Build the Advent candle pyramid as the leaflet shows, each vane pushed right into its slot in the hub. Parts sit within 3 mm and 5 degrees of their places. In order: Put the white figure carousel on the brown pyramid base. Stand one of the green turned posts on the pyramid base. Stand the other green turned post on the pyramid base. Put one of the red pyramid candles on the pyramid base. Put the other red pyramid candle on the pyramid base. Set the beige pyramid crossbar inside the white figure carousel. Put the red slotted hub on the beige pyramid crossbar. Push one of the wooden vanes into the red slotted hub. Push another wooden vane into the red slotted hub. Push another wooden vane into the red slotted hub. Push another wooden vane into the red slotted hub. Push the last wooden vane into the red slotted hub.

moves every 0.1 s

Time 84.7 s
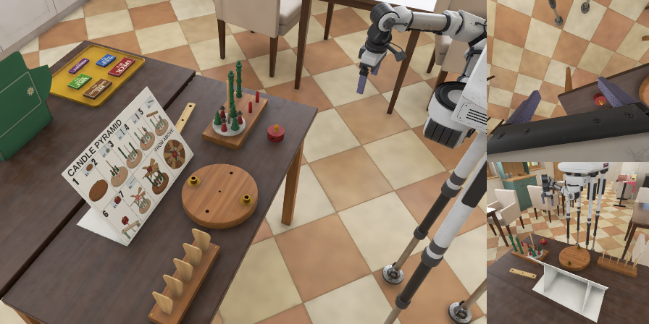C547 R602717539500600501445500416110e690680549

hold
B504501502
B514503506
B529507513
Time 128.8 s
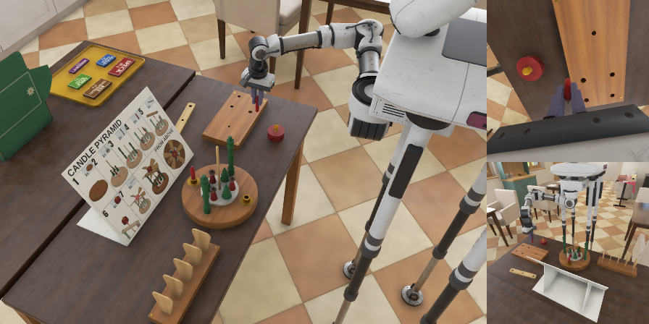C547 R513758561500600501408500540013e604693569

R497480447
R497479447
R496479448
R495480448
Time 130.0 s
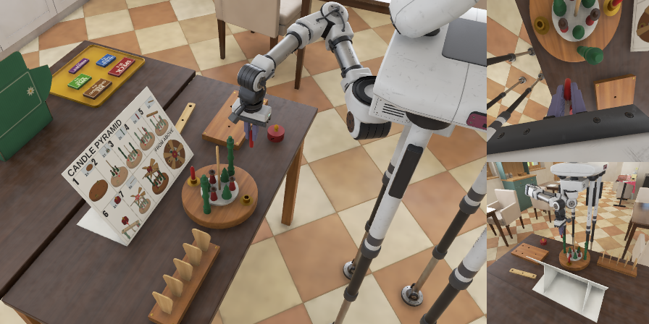C547 R507741495500600500409500541013e570675563

R493512446e445514486
R494519448e447509481
R495523451e450504476
R496524457
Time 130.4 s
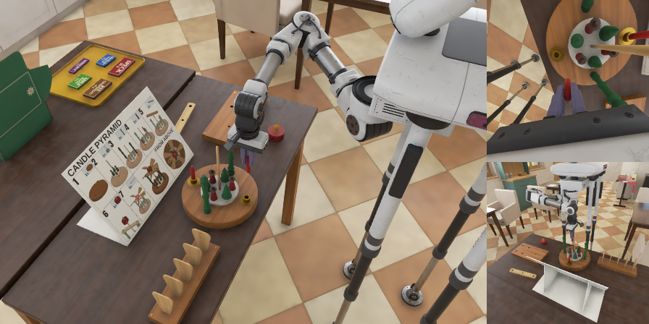C547 R505749474501600500409500541013e548679555

R497524464
R497520473
R498516480
R499512486
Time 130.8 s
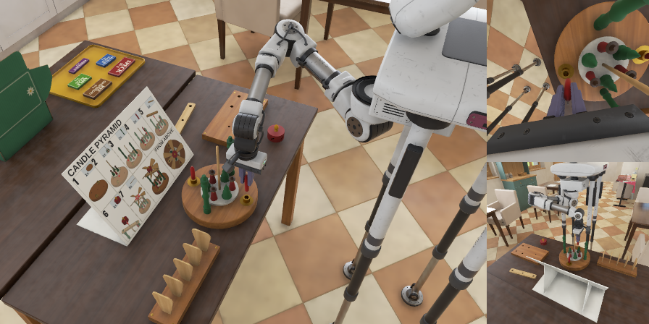C547 R504757463500600500409500541013e535682548

R499509490
R500505495
R500501498
hold
hold
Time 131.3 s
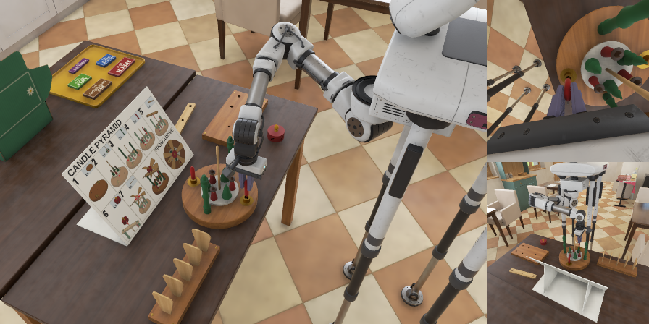C547 R504759461500600500409500541013e532683546

hold
R500504501
R500507502
R500507501
R500506500
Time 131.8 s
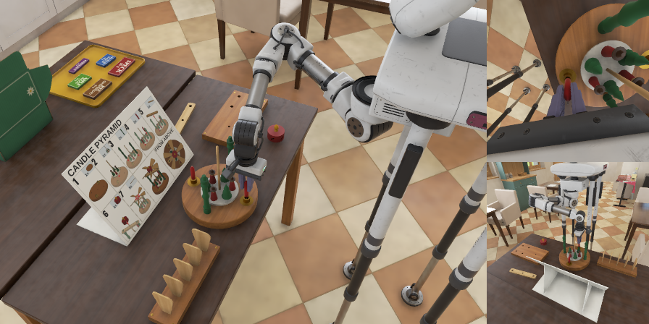C547 R503761462500600500409500541013e532684546

R500506500
R500507500
R500509500
R500513500
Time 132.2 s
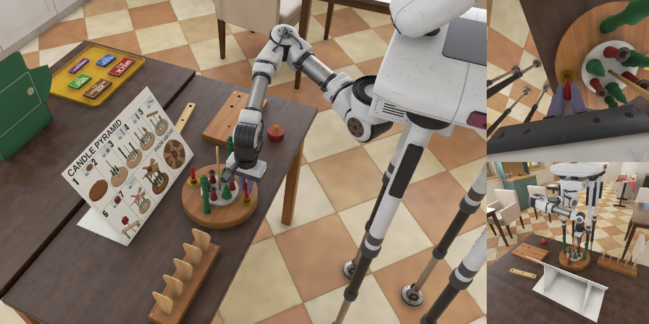C547 R504763462500600500409500541013e532685546

R500514500
R500513501
R500509501
hold
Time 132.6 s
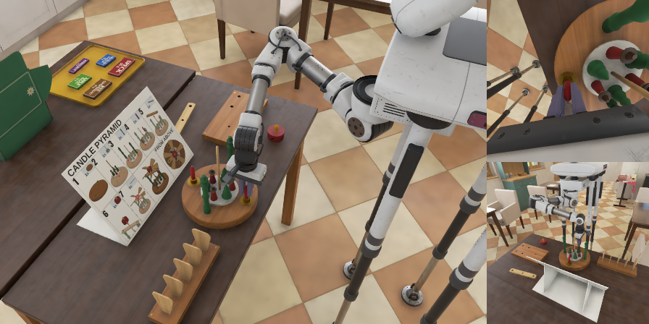C547 R504766462500600500409500541013e531687546

hold
R500508501501500499523
hold
hold
hold
